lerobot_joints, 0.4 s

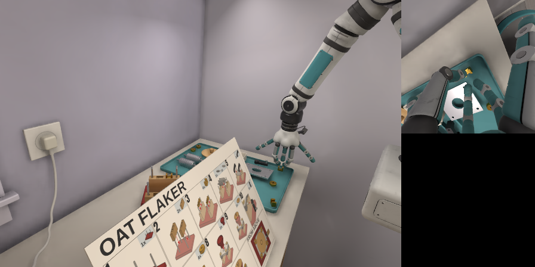R joints 16 26 126 -11 24 -113, 467 -134 834, 4 -9 -100, -29 95 -10, 21, tips 0 -18 147, 113 -36 129, 11 15 147, -11 15 147, -113 -37 129. Torso joints 661. Base. Camera 166 722 1259, 62 -70 -36, -73 -68 4
{"j1.pos": 15.7, "j2.pos": 26.5, "j3.pos": 126.4, "j4.pos": -11.0, "j5.pos": 24.0, "j6.pos": -112.7, "grip.pos": 13, "thumb_x.pos": 0.0, "thumb_y.pos": -18.3, "thumb_z.pos": 147.1, "index_x.pos": 112.8, "index_y.pos": -36.3, "index_z.pos": 129.1, "middle_x.pos": 11.1, "middle_y.pos": 15.3, "middle_z.pos": 146.9, "ring_x.pos": -11.1, "ring_y.pos": 15.0, "ring_z.pos": 146.8, "little_x.pos": -112.8, "little_y.pos": -36.7, "little_z.pos": 129.2, "t1.pos": 660.8, "forward.pos": 0.0, "left.pos": 0.0, "turn_left.pos": 0.0}

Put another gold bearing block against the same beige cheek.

{"j1.pos": 15.7, "j2.pos": 27.3, "j3.pos": 126.2, "j4.pos": -11.6, "j5.pos": 23.3, "j6.pos": -113.1, "grip.pos": 13, "thumb_x.pos": 0.0, "thumb_y.pos": -18.2, "thumb_z.pos": 147.1, "index_x.pos": 113.0, "index_y.pos": -36.4, "index_z.pos": 128.8, "middle_x.pos": 11.1, "middle_y.pos": 15.2, "middle_z.pos": 146.9, "ring_x.pos": -10.9, "ring_y.pos": 15.6, "ring_z.pos": 146.9, "little_x.pos": -112.9, "little_y.pos": -36.2, "little_z.pos": 128.9, "t1.pos": 660.8, "forward.pos": 0.1, "left.pos": 0.0, "turn_left.pos": 0.0}
